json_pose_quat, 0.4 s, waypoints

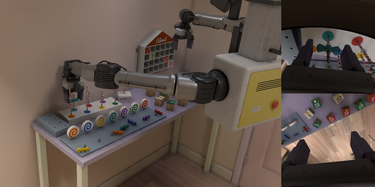R 544 -59 348, 0 0 -100, 0 -100 0, 94. L 598 568 102, 1 0 -100, 19 -98 0, 64. Base. Camera -728 986 764, 78 -48 -41, -50 -86 7
{"right": {"position": [0.544, -0.059, 0.348], "rotation": [0.000, -1.000, 0.000, 0.000], "gripper": 0.094}, "left": {"position": [0.598, 0.568, 0.102], "rotation": [0.000, 0.995, 0.095, 0.007], "gripper": 0.064}, "base": [0.000, 0.000, 0.000]}

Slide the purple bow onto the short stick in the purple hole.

{"left": {"position": [0.597, 0.567, 0.147], "rotation": [0.000, 0.996, 0.093, 0.007]}}
